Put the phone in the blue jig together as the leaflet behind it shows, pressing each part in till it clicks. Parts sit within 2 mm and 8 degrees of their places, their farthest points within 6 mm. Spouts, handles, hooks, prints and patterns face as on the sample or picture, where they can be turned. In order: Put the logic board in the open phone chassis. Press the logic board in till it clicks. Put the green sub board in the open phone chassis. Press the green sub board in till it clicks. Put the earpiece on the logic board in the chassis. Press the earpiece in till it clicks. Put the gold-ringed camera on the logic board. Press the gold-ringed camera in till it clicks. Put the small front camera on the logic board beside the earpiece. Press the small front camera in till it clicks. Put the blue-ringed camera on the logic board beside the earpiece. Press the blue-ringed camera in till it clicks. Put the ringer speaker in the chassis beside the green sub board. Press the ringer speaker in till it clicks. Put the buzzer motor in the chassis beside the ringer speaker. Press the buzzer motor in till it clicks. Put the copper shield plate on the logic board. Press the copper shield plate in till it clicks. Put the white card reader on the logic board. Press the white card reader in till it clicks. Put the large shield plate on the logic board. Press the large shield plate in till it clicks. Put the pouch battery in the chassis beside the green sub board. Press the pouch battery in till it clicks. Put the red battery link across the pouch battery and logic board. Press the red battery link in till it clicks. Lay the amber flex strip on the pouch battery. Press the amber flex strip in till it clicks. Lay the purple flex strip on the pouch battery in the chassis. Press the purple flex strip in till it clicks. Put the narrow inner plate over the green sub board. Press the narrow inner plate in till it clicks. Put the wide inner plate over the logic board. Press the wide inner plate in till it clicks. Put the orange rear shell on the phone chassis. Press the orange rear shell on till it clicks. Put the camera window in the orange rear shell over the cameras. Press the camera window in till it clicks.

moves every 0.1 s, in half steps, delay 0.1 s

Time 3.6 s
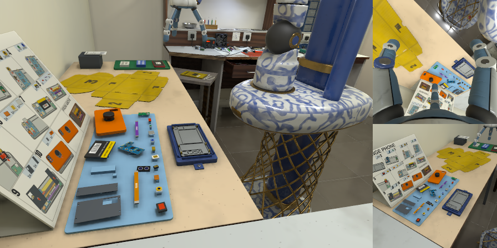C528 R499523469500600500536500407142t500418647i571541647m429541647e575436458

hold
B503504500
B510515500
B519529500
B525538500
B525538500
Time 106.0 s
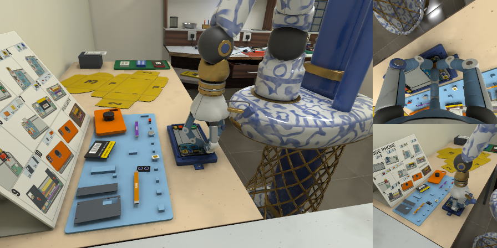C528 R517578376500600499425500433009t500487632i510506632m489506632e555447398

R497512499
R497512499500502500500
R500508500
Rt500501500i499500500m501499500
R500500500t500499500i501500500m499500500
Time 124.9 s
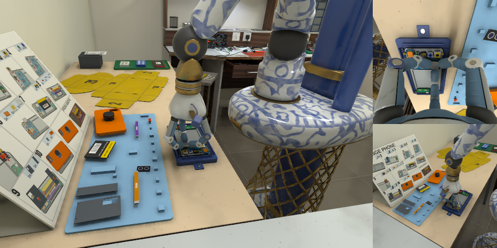C528 R504579378500600499405501531016t500484632i514508632m487507633e553452389

R498510501501496502500
R500510500
R501506502i498498499
Rt500501500i500499500m501500500
Rt500499500i501500500m499500500
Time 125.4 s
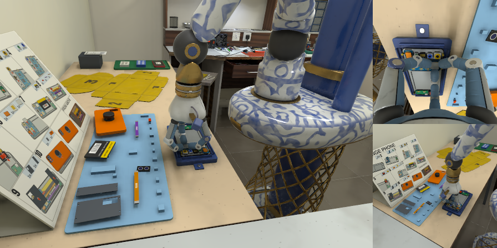C528 R504580378500600499404500529016t500484632i514509633m487508633e553453389

Rt500498500i501501500m499501500
Rt500497500i502501500m498501500
Rm497502500
hold
Rt500499500i501500500
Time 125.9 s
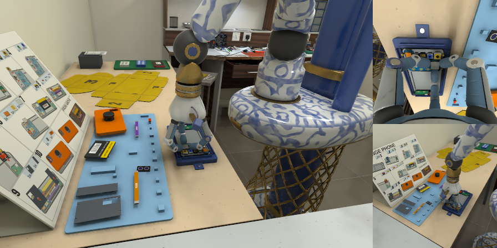C528 R504580378500600499404500529021t500481633i516510633m484509633e552453389

hold
R500494500
R500490500
hold
hold
hold
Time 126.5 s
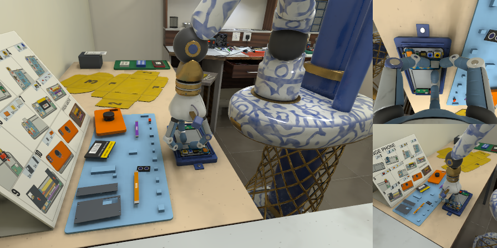C528 R504579378499600499404500529023t500481633i517510633m483510633e553453389

R500498500t500505500i495497500m505497500
hold
R500498500t500505500i495497500m505497500
Rt500504500i495497500m505497500
R500498500502500499500t500504500i495497500m505497500
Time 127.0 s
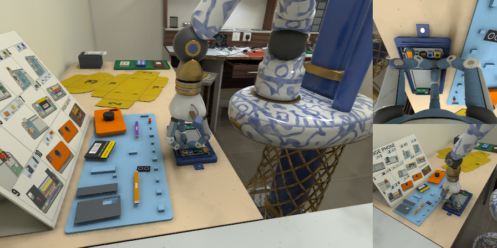C528 R504579378500600499404500529011t500486633i512507633m488507633e553452389

Rt500504500i495497500m505497500
R500500500t500504500i495497499m505497499
Rt500505500i496497499m504497499
Rt500505500
Rt500501499i497499498m503499498
R500504500t500503497i495497496m505497496
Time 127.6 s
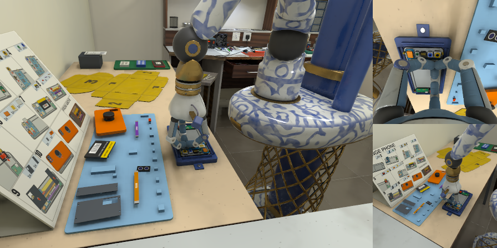C528 R504579378500600500404500529000t500492634i507504634m493503634e554453389

R500508500m506497496
R500510500t500503498
R500508500
R500510500
R500514500
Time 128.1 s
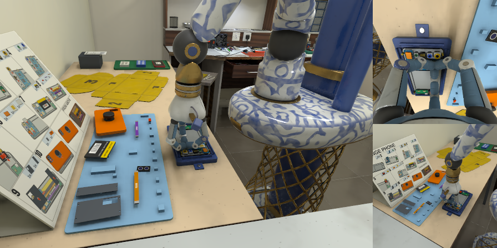C528 R504580378500600500404500530000t500492633i507503633m493503633e553453388

R500518500
R502520499t500508496i488494493m512495493
R502524499t500512492i482491486m518491486
R502526499t500514490i479489483m521490483e493516484
Re493516484
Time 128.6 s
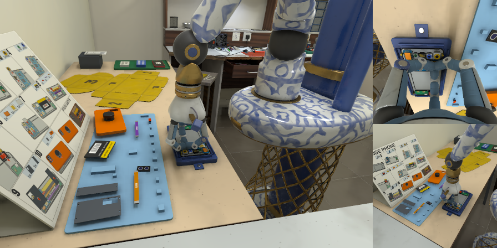C528 R503581378499600500404499530000t500493631i506503632m494502631e552454388

hold
hold
R502526499
R502528499
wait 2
R502508499
R502488499t500513492i481489485m519490485
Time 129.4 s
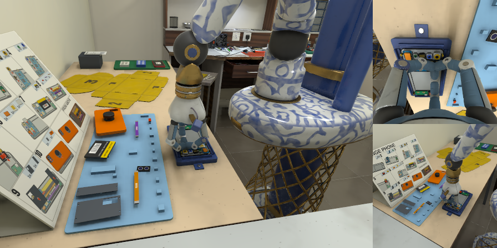C528 R504581378499600500404499530000t500494630i505503631m494503631e553454387

R500478500t500505497i491495494m510495494
R496474501500502500500t500483509i512507507m488508507
R487482498500508500500t500468512i527516511m473516511
R477490495500516500500t500469510i528517510m472517510
R462492493499526498500t500481504i521512505m479512505
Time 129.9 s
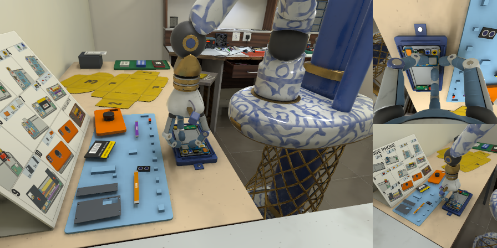C528 R502576378500600500406500533037t500471642i521512641m478512641e555452389

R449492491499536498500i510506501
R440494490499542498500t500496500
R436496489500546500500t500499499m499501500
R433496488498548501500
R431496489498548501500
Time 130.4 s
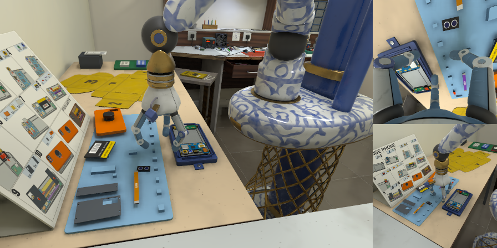C528 R487575376501600500423501564067t500458644i536521644m464521644e549458384

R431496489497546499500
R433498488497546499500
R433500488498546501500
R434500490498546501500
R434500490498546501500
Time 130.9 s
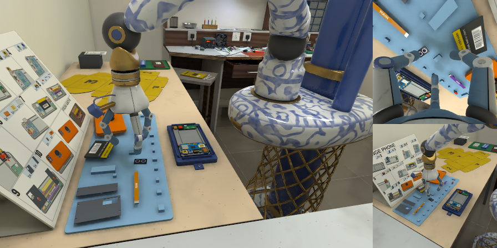C528 R469574373502600498458503591067t500459643i536521644m464521644e539469379

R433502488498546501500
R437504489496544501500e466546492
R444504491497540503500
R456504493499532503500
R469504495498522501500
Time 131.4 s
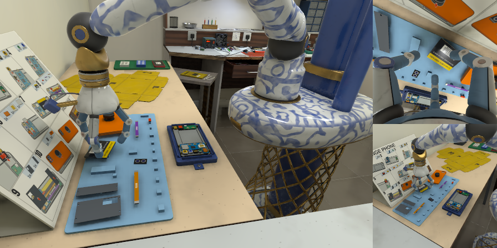C528 R454574370501600496493504600067t500459643i536521644m464521644e529481377

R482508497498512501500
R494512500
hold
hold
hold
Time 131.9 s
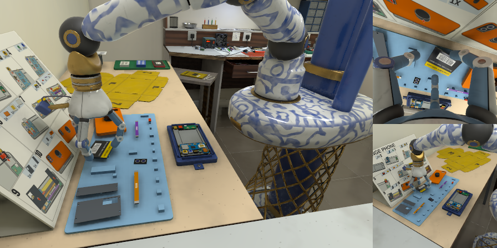C528 R450576370500600495504505600067t500459643i536521644m464521644e526485377

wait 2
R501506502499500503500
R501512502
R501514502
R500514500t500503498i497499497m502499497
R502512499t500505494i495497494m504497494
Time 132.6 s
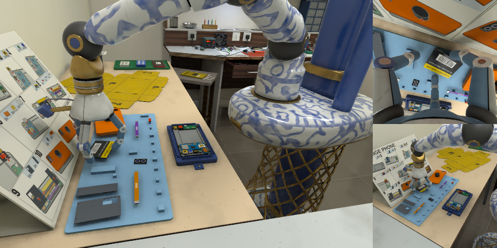C528 R450579370499600494504506600067t500459643i536521644m464521643e526485377

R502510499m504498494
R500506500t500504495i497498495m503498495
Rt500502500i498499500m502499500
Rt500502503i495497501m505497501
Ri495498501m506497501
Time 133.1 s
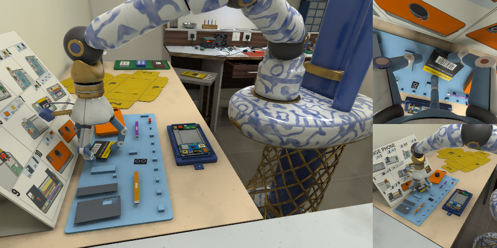C528 R450580370499600494504506600056t500465638i532518638m468518638e526486377

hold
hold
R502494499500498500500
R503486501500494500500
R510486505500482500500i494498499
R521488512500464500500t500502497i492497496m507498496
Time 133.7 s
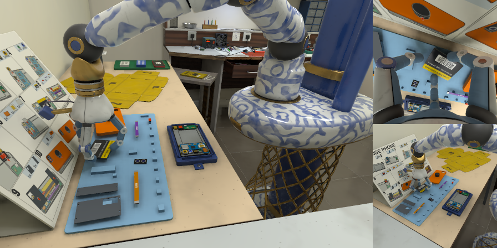C528 R450579370499600495502505600054t500466640i532517640m469516639e526485377

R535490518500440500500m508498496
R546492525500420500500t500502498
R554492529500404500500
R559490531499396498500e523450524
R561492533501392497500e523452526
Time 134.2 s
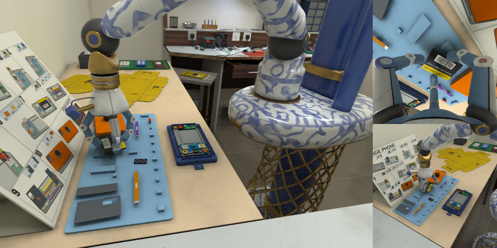C528 R460577375501600495446505584052t500469637i532515638m469515638e530474382

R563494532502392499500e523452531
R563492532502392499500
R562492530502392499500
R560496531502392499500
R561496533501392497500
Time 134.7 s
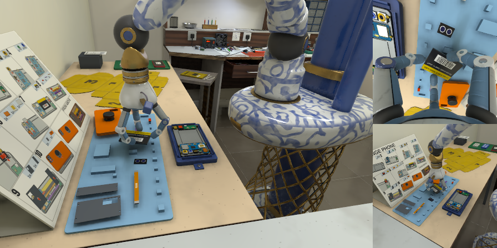C528 R477575383504600499400504501052t500469637i532515638m469515638e537461390

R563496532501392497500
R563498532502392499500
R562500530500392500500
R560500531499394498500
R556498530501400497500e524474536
